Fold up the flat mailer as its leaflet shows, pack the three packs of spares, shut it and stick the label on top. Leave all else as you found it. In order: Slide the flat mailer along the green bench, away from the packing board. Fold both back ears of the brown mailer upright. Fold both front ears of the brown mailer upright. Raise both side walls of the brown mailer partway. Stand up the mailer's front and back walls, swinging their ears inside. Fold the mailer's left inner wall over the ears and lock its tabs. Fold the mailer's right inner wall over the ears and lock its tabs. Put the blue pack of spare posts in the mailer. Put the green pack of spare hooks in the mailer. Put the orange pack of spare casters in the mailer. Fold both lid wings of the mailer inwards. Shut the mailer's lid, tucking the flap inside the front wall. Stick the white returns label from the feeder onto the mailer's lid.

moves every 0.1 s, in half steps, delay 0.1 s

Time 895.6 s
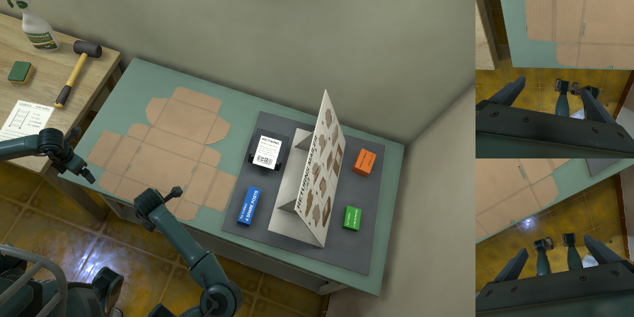C565 R454774320501600500585499448110e503721262 L382779365499600500585500447110e309735347

hold
R500496500 L500496500
R500486500e500486500 L500486500e500486500
R500472500e500470500 L500472500e500470500
R500460500e500460500 L500458500e500460500
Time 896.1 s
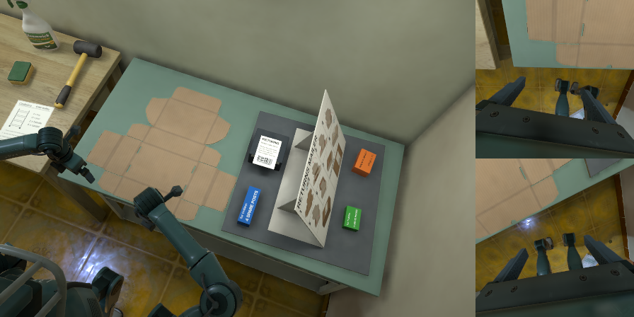C565 R455770320501600500585499448110e503717262 L382776365499600500585500447110e309732347

R498450499e498456499 L500450500e502456501
R500450500e498456499 L500450500e502456501
R500458500e500460500 L500458500e500460500
R500460500e500460500 L500462500e500460500
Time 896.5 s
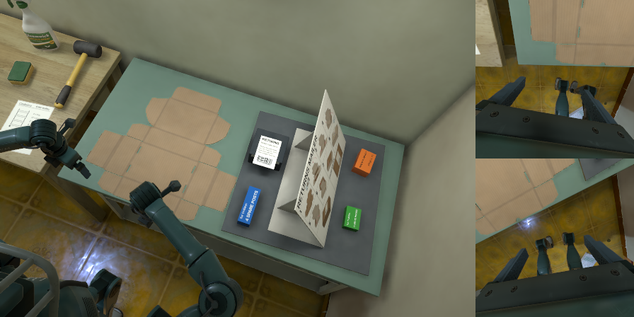C565 R454761320501600500585499448110e502710262 L382766365499600500585500447110e309725347

R500462500e500460500 L500462500e500460500
R500460500e500460500 L500460500e500460500
R500462500e500462500 L500462500e500462500
R500464500e500462500 L500464500e500462500
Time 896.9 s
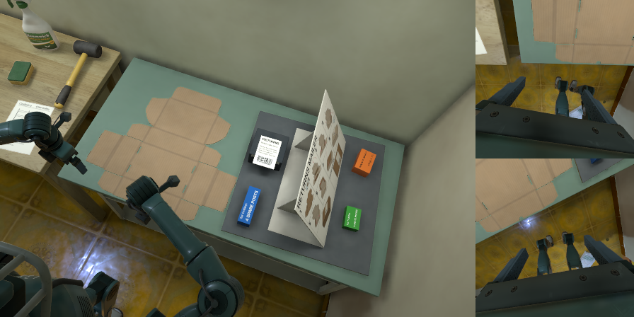C565 R454752320501600500585499448110e502701262 L382758365499600500585500447110e309716347

R500464500e500462500 L500464500e500462500
R500462500e500462500 L500462500e500462500
R500462500e500462500 L500462500e500462500
R500468500e502464501 L500468500e500464500
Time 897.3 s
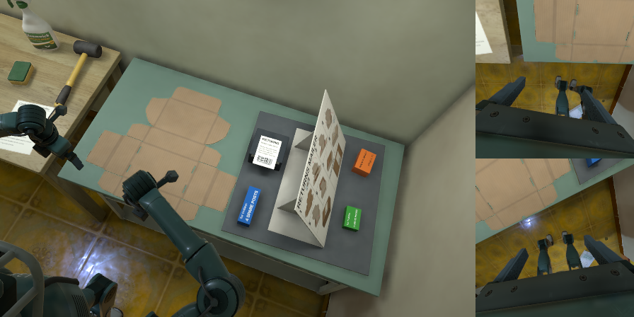C565 R454743320501600500585499448110e502691262 L382748365499600500585500447110e309705347

R500482500e502474501 L500482500e497474501
hold
hold
hold
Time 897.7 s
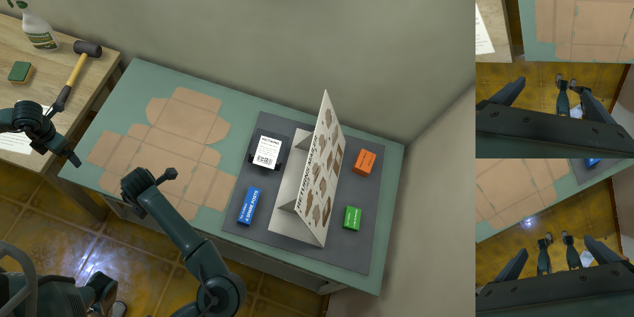C565 R454741320501600500585499448110e503687262 L382746365499600500585500447110e309702347

hold
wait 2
R496500500500502504500
R487500499498504511500
R476500497499508518500
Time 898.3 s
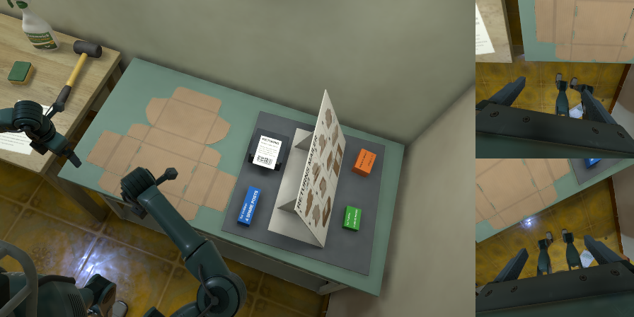C565 R454741320499600499585501447110e503688262 L382746365499600500585500447110e309702347

R467500497499512525500
R458496496496516535500
R451490497494518543500
R445480498492524549500
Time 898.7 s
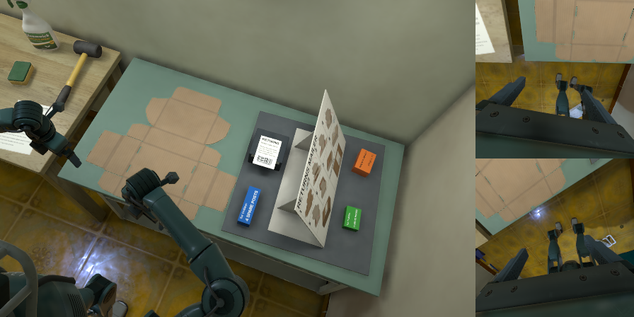C565 R446740320477597498577517439110e506694261 L382746365499600500585500447110e309702347

R443468499489528554500
R442454501484532563500
R450440506481536568500e526562480
R463424511475540574500
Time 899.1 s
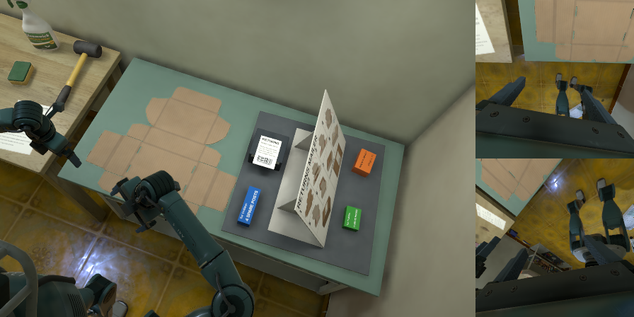C565 R433732319438578499549538422110e511704258 L382746365499600500585500447110e309702347

R479410516470544580500
R502398524465546584500
R530388532460546588500
R564384537453546593500e517572452
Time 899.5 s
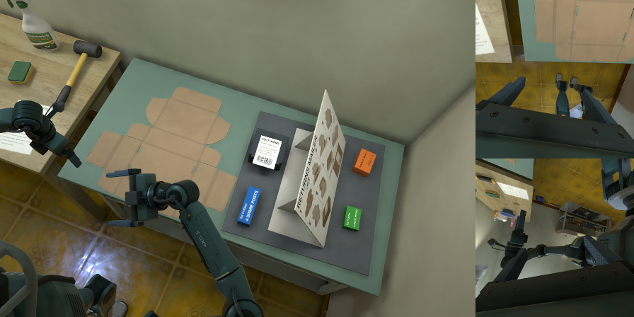C565 R431712324406531513497530405110e516717250 L382746365499600500585500447110e309702347

R598390542448544597500e513568450
R634402544446540600500e510564443
R667418540444538604500
R694442533443536608500
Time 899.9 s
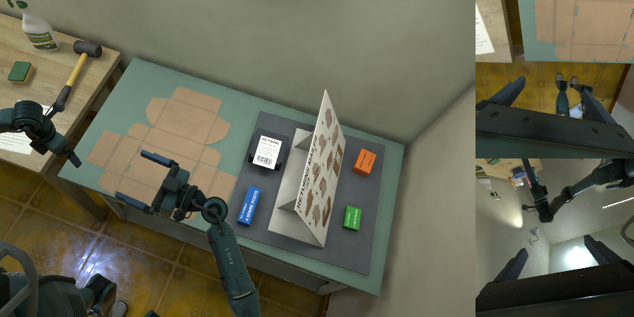C565 R450691331410480539464483408110e518727241 L382746365499600500585500447110e309702347

R713470521444532611500
R724498509445528614500
R727526492449524614500
R721552475455520615500
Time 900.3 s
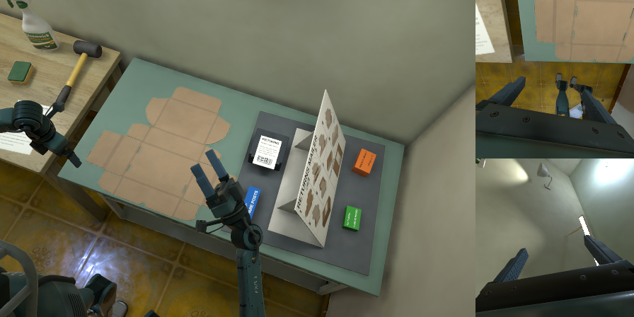C565 R495684336457447573486424437110e518736224 L382746365499600500585500447110e309702347

R707572459459518617500
R685586446463516615500
R659594435467516611500
R630596428473514609500
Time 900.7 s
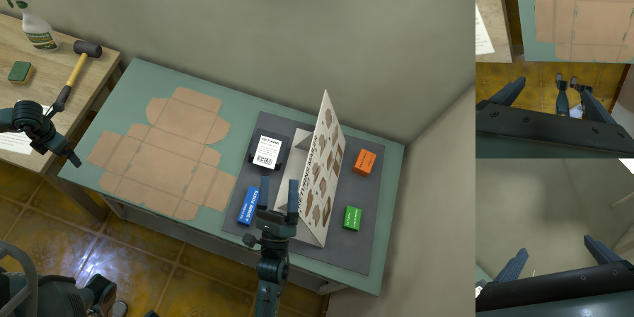C565 R540698328510461591551423461110e517739207 L382746365499600500585500447110e309702347

R599594426477512607500e487480439
R573588427479512603500e489472447
R545578431480510597500e490470454
R524566435481510588500e493458461
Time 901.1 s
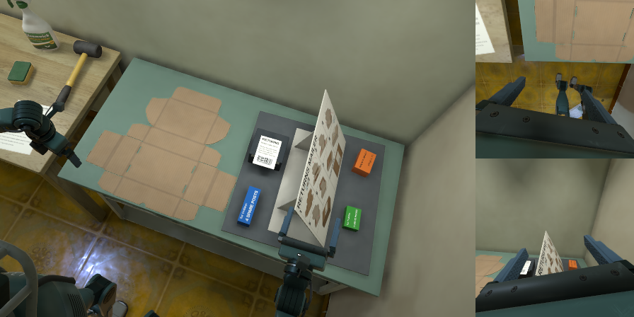C565 R564721311536504593592484465110e513732191 L382746365499600500585500447110e309702347

R512552435477510575500e493446464
R510532432469508556500
R510510432463502536500
R509488441461496519500e498412492
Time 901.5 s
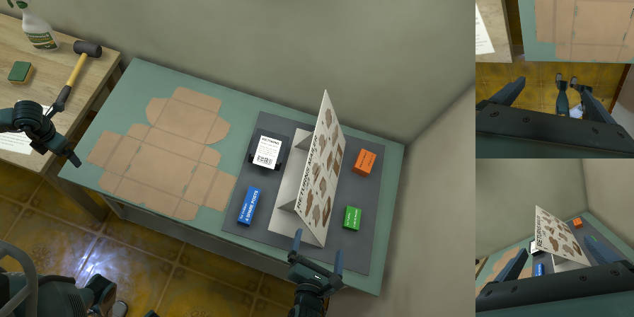C565 R568730296531540586587524458110e512719184 L382746365499600500585500447110e309702347

R504476454464492507500e497408501 Le500500500
R494468466467488501500e497418510
R484466479471486502500
R477460491476484502500
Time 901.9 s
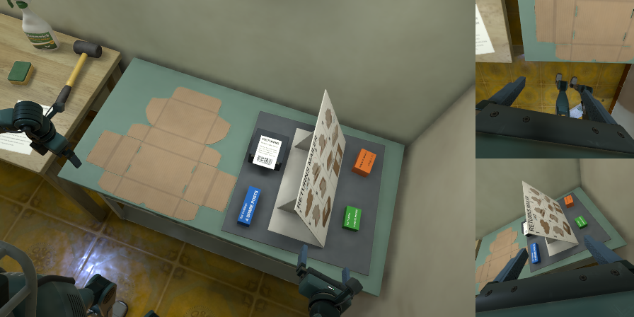C565 R568725287523562575589518459110e511701186 L382746365499600500585500447110e309702347

R472466497479482504500
R470468503482482503500
R470472508485484503500
R472476509489486503500
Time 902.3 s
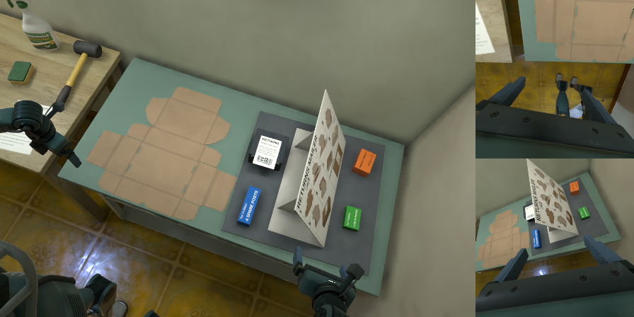C565 R562718286513572568593514467110e511692190 L382746365499600500585500447110e309702347

R476480509492488502500
R482486508495490501500
R487492506495494501500
R494494503497496501500
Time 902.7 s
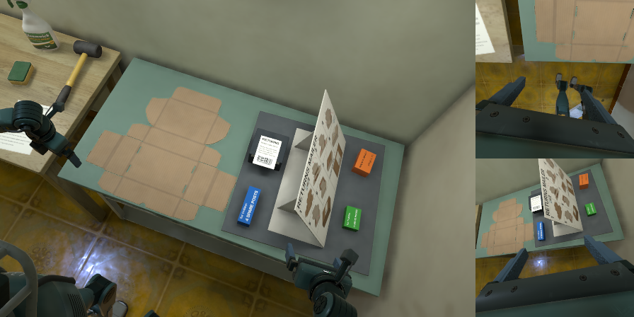C565 R556714288505577563596514475110e510685195 L382746365499600500585500447110e309702348

R497498501
hold
hold
hold
R503502495499502502500
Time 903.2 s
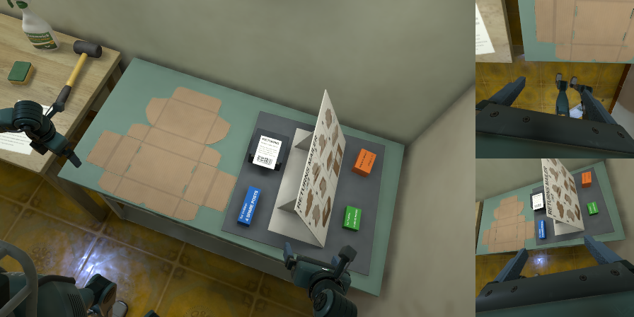C565 R556713288504578563596514476110e510685195 L382746365499600500585500447110e309702347

R509510484500506504500
R516520472499510506500
R522534459497514510500
R525546450496518514500
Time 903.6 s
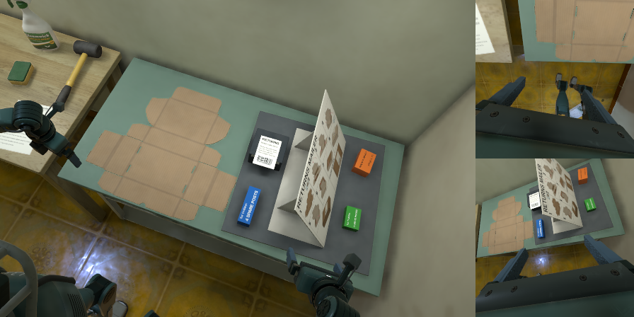C565 R559717283505579561594518469110e510689192 L382746365499600500585500447110e309702347

R523560444497522517500
R521574440495524520500
R515590444494524526500e504562474
R506604455492524530500e502566480
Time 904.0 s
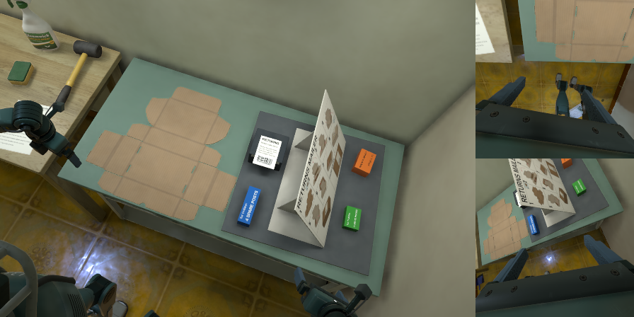C565 R563734271502581558583531454110e511701185 L382746365499600500585500447110e309702347

R490616469491522532500e506578490
R475624488490518533500e507590500
R459626511487512534500e509594517
R442626531483508532500e510590531
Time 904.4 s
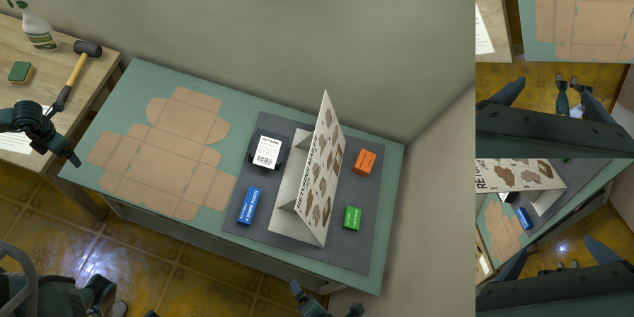C565 R558760268488584552566546440110e513720185 L382746365499600500585500447110e309702347

R426616559483502529500e510588550
R409610576479496527500e511588569
R396594594480488523500e509578587
R385578604479480516500e507564599
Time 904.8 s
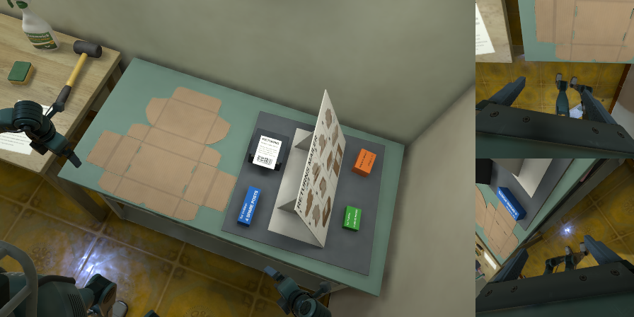C565 R539784284469587539558550436110e515739200 L382746365499600500585500447110e309702347

R378560609478476506500e503550609
R380540606479472497500e499536613
R384522599481472489500e495520615
R393508591484472484500e491504611
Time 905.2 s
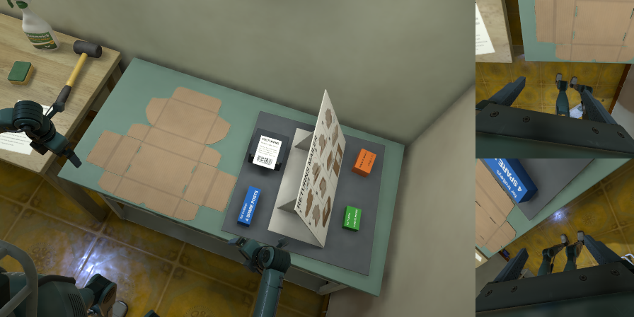C565 R512793308464592517571539441110e515747224 L382746365499600500585501447110e309702348

R403498582487474479500e487492609
R415490570489476475500e483486599
R429486558492478474500e482480587
R441482549495482474500e482474578
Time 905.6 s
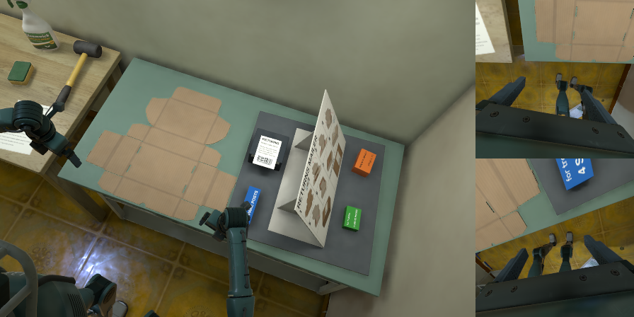C565 R495792322478597504585522452110e512745242 L382746365499600500585500447110e309702348

R452482542496484475500e482474566
R463484532497488477500e483478553
R472486523498492483500e487478539
R484488516500494488500
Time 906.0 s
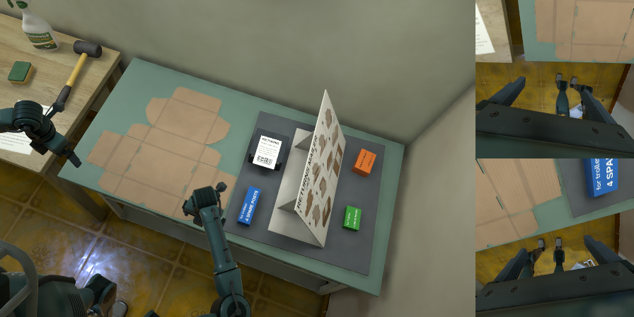C565 R485788330496600500592504461110e508740256 L382746365499600500585500447110e309702348

R492494509501496494500
hold
hold
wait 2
L505502496499498497500
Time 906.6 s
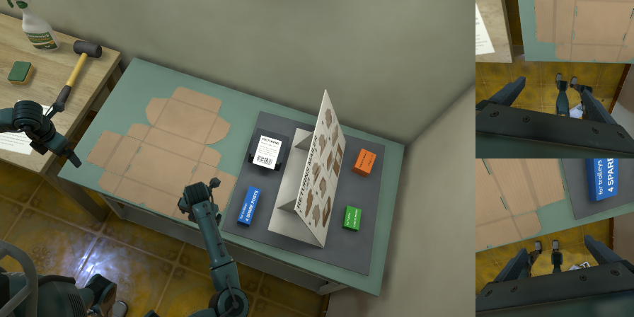C565 R483787332500600500593500463110e507738260 L382746365499600500585500447110e309702347

L512506491496494495500
L521510487493490491500
R500500500 L528512484490486489500
L535514476488482486500
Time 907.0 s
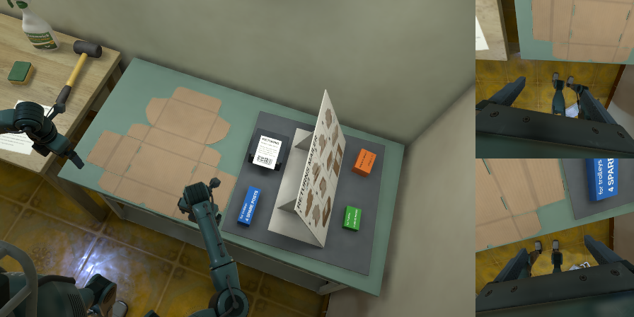C565 R483787332500600500593500463110e507738260 L385748363504600496588495452110e310703348

L543514470482476483500e503502502
L552516463479472481500e505502503
L558514460474466480500e509506505
L561512455467462481500e506512506
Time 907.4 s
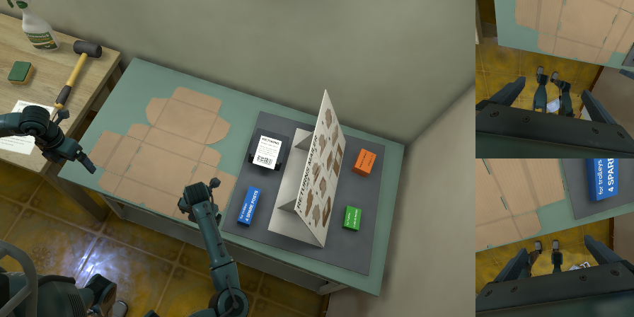C565 R483787332500600500593500463110e507738260 L395751356519597485593478472110e311704349

L566508451461456479500e506514506
L570504448457452479500e504514505
L573498448450446482500e510514506
L576490450442442484500e510514506
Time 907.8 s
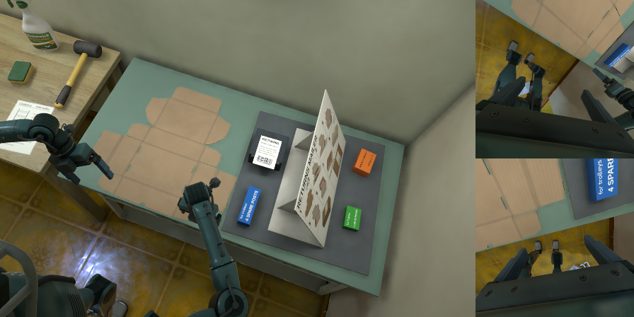C565 R483787332500600500593500463110e507738260 L410752345540585467592462514110e313707350

L577486452434438487500
L574480460426436491500
L573476471420434495500
L571474481413432498500
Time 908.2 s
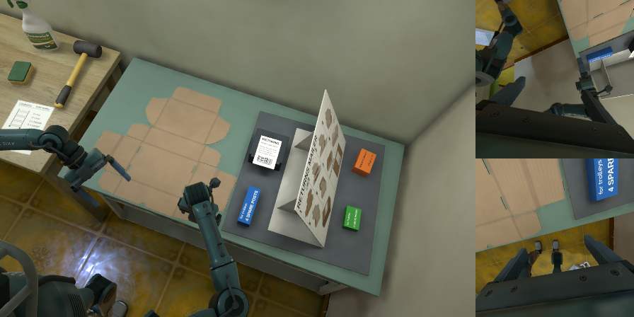C565 R483787332500600500593500463110e507738260 L426749335565561454569479570110e315712352

L568476496408432502500
L564478510402430505500
L558484527395428505500
L553492545389426507500
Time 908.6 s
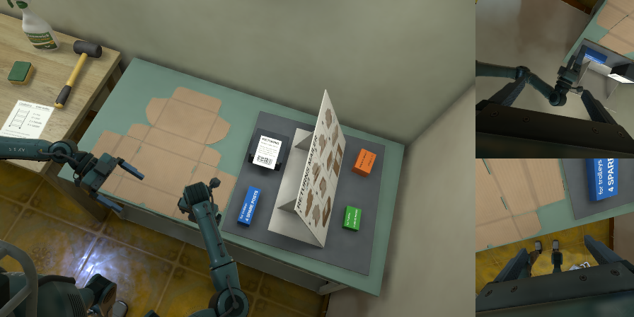C565 R483787332500600500593500463110e507738260 L441744335587532462524541588110e318716353

L544500563388426506500
L535508579387426503500
L525520591388424501500
L511532599392422499500e521528503
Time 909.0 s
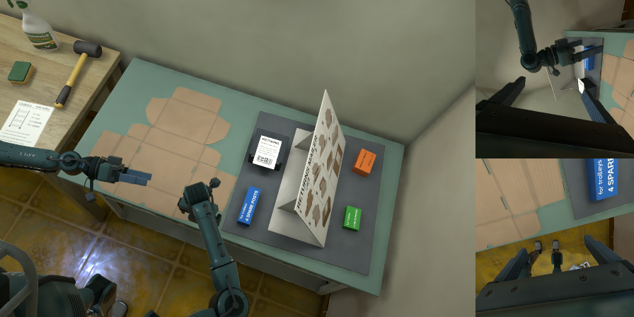C565 R483787332500600500593500463110e507738260 L449744347598518490487592538110e321720354

L498542603394420498500
L482550601400418497500
L469562593403418499500
L456570579409418500500
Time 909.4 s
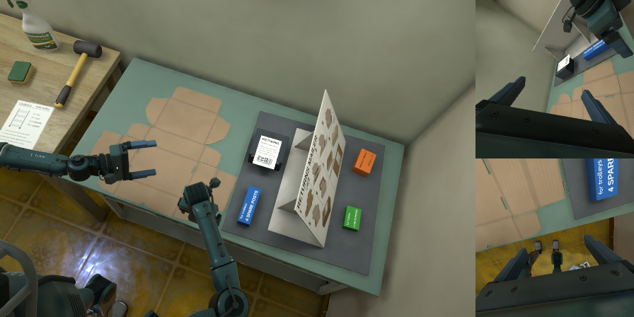C565 R483787332500600500593500463110e507738260 L448755371588530536495583444110e325727355

L448574557415420503500
L440576535421424505500
L436574514426428508500
L438568496433434512500
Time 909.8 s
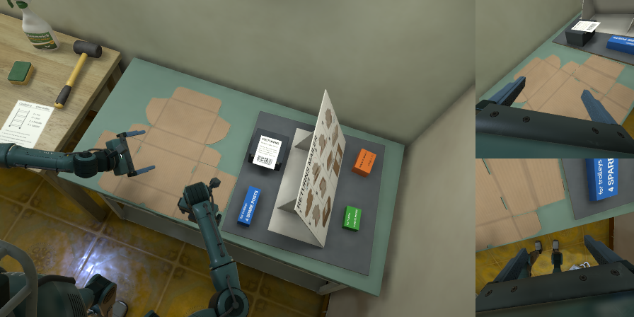C565 R483787332500600500593500463110e507738260 L439769382563558552532541415110e328730355

L440560479438440515500
L441552466443446515500
L444540460449452516500
L450532455455458518500
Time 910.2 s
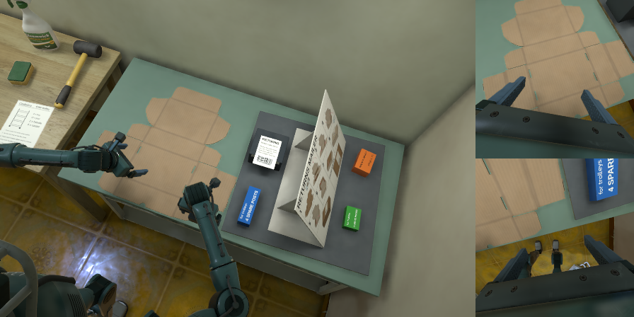C565 R483787332500600500593500463110e507738260 L424784377531588537571504430110e331733355

L457522454459462518500
L463516457464468518500
L466508459469474517500e510512499
L473504463475480515500
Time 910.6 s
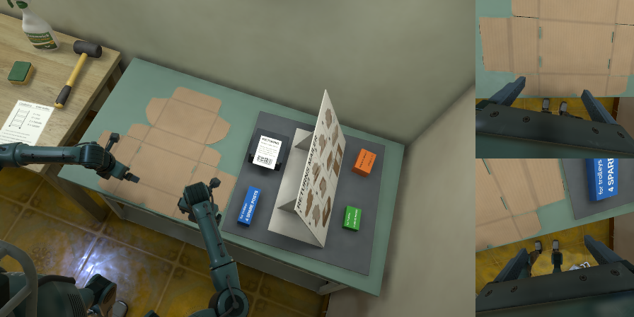C565 R483787332500600500593500463110e507738260 L414788367511598514588497452110e333734355

L478502471481484512500
L484500476485488510500
L489500484489492507500
L493500491
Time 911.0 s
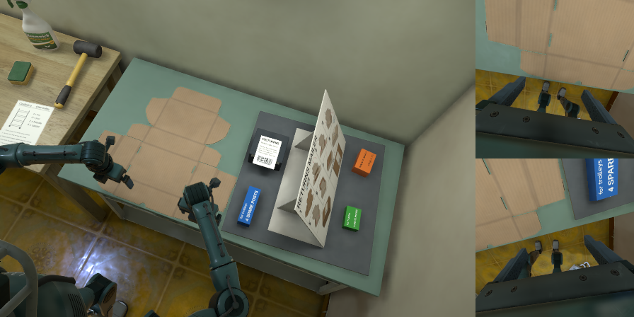C565 R483787332500600500593500463110e507738260 L410788361501600501593499462110e334735355

hold
L500500500
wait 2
B501501500
B508504501
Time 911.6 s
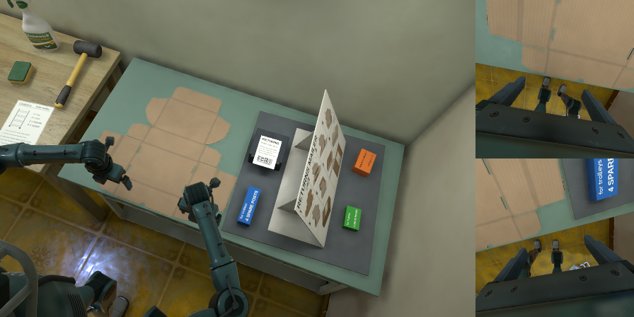C565 R483787332500600500593500463110e507738260 L409788361500600500593500463110e334735355

B520510502
B532517502
B543522503
B550525504
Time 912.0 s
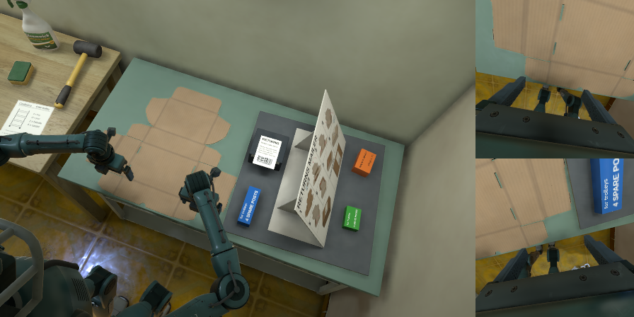C565 R484787343500600500593500464110e507738269 L410788372500600500593500464110e334735363

B552527504
B552527504
B547524503
B539520503
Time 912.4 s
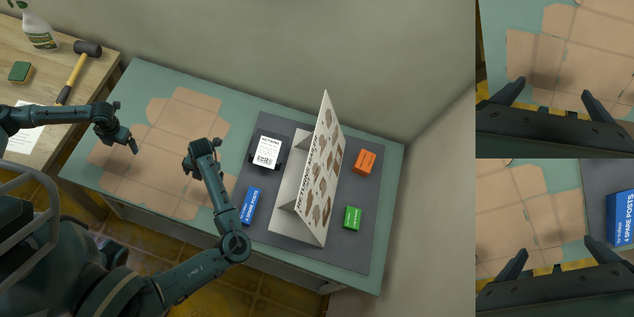C565 R484787373500600500594500465110e509738301 L410788400500600500594500465110e334735393

B528515502
B516508501
hold
hold
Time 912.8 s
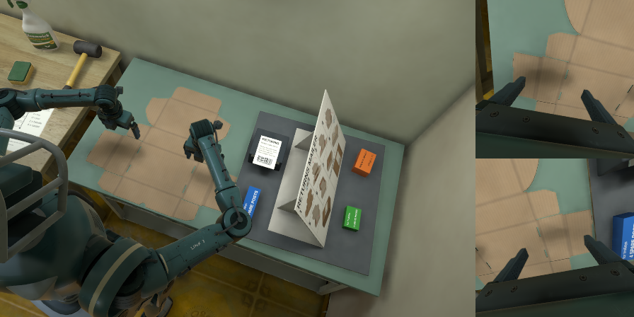C565 R484787383500600500594500465110e510738311 L410788410500600500594500465110e334735402

R499498497
hold
hold
hold
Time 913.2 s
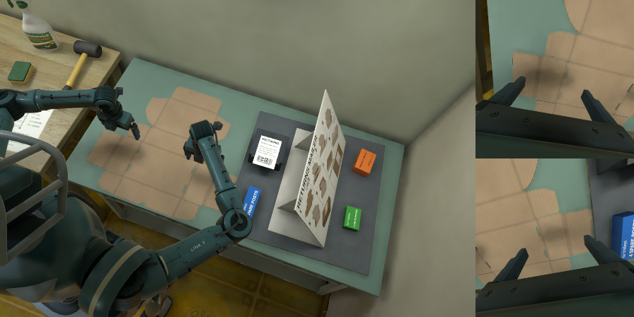C565 R484787382500600500594500465110e510738311 L410788409500600500594500465110e334735402

hold
R498510499500500500486 L498510499500500500486
R498518499500500500473 L498518499500500500473
R498522499 L498522499
R498520499500500500469 L498522499500500500469
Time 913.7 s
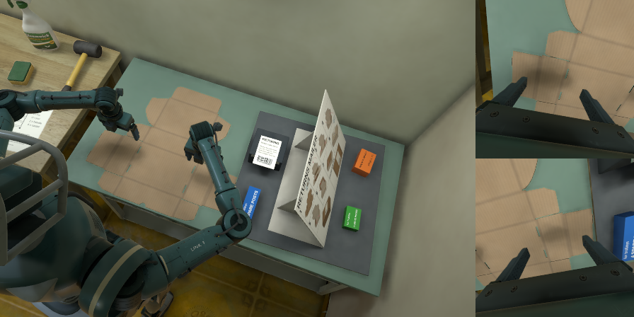C565 R484790382500600500594500465095e509740310 L410791409500600500594500465095e334737402

R498522499 L498522499
R497522501500500500474 L498520499500500500474
R497522501 L497520501
R498520499500500500478 L497522501500500500478
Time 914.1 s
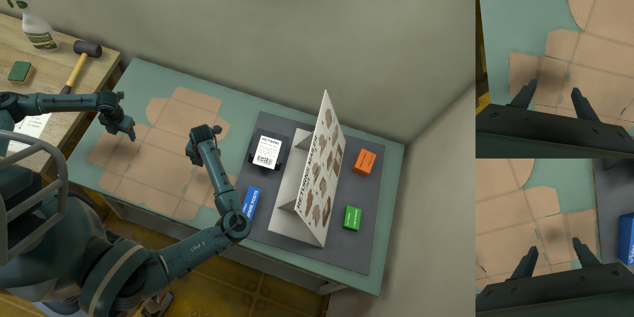C565 R484794382500600500594500465064e509741310 L409795409500600500594500465063e334738401

R498520499 L498522499
R498522499500500500481 L499522497500500500481
R498522499 L498520499
R498522499500500500481 L498520499500498500481
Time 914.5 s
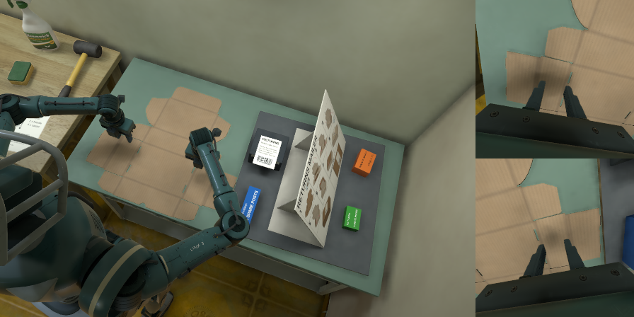C565 R483798382500600500594500465033e508743310 L409799409500600500594500465033e334740400

R498520499 L498522499
R498520499500498500481 L498522499500500500481
R498522499 L497520501
R498520499 L497518501
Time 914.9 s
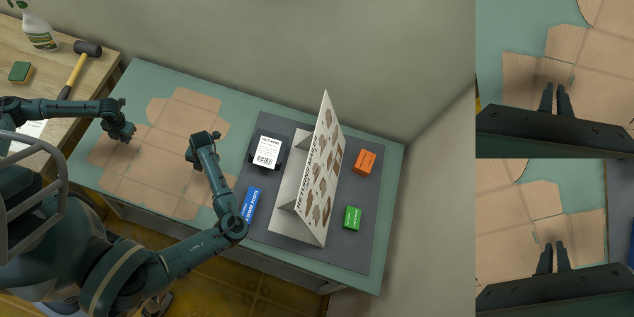C565 R483804382500600500594500466000e507746310 L409805408500600500594500466000e334742400

R500512500 L498512499
hold
hold
L500500500
hold
